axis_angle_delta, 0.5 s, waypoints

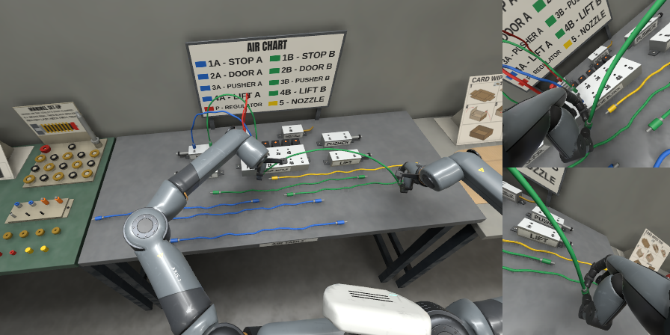R 535 -400 84, 1 5 -100, 91 -42 -1, 1, tips 17 34 107, 25 57 109, 6 45 63, -14 43 56. L 631 81 88, -10 -3 -99, -99 5 10, 1, tips 16 -33 108, 25 -56 110, 6 -45 63, -14 -43 55. Base. Camera 33 140 854, 64 -3 -77, -8 -100 -3

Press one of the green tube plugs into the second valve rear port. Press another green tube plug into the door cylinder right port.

right position: 2.9 10.0 0.7; rotation: 0.81 -0.48 -0.34 11.3; gripper: 0.0; thumb: 0.3 1.2 -0.5; index: -0.1 -1.2 -0.8; middle: 0.0 0.0 0.0; ring: 0.0 0.0 0.0
left position: 0.2 6.1 0.6; rotation: -0.65 -0.27 0.71 17.5; gripper: 0.0; thumb: 0.3 -1.2 -0.6; index: -0.1 1.1 -0.7; middle: 0.0 0.0 0.0; ring: 0.0 0.0 0.1
base: 0.0 0.0 0.0
